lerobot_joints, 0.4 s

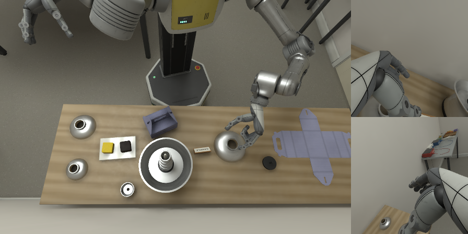R joints 114 34 69 139 -71 -108 -36, 280 -555 372, 81 -3 -58, -5 -100 -1, 104, tips 9 -10 133, 25 112 135, 7 113 135, -11 113 131. L joints 56 40 -39 98 -135 56 -86, 704 -11 157, 18 -79 -59, -97 -25 5, 46, tips 12 -8 134, 16 -94 135, 6 -47 80, -11 -44 71. Torso joints 602. Camera 819 -304 845, -34 13 -93, 27 96 4
{"right_j1.pos": 114.3, "right_j2.pos": 34.4, "right_j3.pos": 69.4, "right_j4.pos": 139.4, "right_j5.pos": -71.3, "right_j6.pos": -107.5, "right_j7.pos": -36.0, "right_grip.pos": 100, "right_thumb_x.pos": 8.8, "right_thumb_y.pos": -9.9, "right_thumb_z.pos": 133.1, "right_index_x.pos": 24.9, "right_index_y.pos": 112.2, "right_index_z.pos": 134.9, "right_middle_x.pos": 6.5, "right_middle_y.pos": 112.7, "right_middle_z.pos": 135.4, "right_ring_x.pos": -11.4, "right_ring_y.pos": 113.1, "right_ring_z.pos": 131.4, "left_j1.pos": 56.1, "left_j2.pos": 40.0, "left_j3.pos": -38.9, "left_j4.pos": 98.1, "left_j5.pos": -134.6, "left_j6.pos": 55.7, "left_j7.pos": -85.9, "left_grip.pos": 45, "left_thumb_x.pos": 11.6, "left_thumb_y.pos": -8.1, "left_thumb_z.pos": 133.9, "left_index_x.pos": 15.9, "left_index_y.pos": -93.6, "left_index_z.pos": 135.3, "left_middle_x.pos": 6.3, "left_middle_y.pos": -47.3, "left_middle_z.pos": 80.4, "left_ring_x.pos": -11.1, "left_ring_y.pos": -43.6, "left_ring_z.pos": 71.2, "t1.pos": 602.4}

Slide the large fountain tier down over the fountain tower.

{"right_j1.pos": 114.2, "right_j2.pos": 34.3, "right_j3.pos": 69.4, "right_j4.pos": 139.4, "right_j5.pos": -71.3, "right_j6.pos": -107.5, "right_j7.pos": -36.0, "right_grip.pos": 100, "right_thumb_x.pos": 8.8, "right_thumb_y.pos": -9.9, "right_thumb_z.pos": 133.1, "right_index_x.pos": 24.9, "right_index_y.pos": 112.2, "right_index_z.pos": 134.9, "right_middle_x.pos": 6.5, "right_middle_y.pos": 112.7, "right_middle_z.pos": 135.4, "right_ring_x.pos": -11.4, "right_ring_y.pos": 113.0, "right_ring_z.pos": 131.4, "left_j1.pos": 49.6, "left_j2.pos": 46.2, "left_j3.pos": -37.4, "left_j4.pos": 103.8, "left_j5.pos": -137.9, "left_j6.pos": 55.9, "left_j7.pos": -81.6, "left_grip.pos": 45, "left_thumb_x.pos": 11.1, "left_thumb_y.pos": -8.0, "left_thumb_z.pos": 133.8, "left_index_x.pos": 15.9, "left_index_y.pos": -93.8, "left_index_z.pos": 135.3, "left_middle_x.pos": 6.3, "left_middle_y.pos": -47.4, "left_middle_z.pos": 80.6, "left_ring_x.pos": -11.1, "left_ring_y.pos": -43.7, "left_ring_z.pos": 70.4, "t1.pos": 602.5}
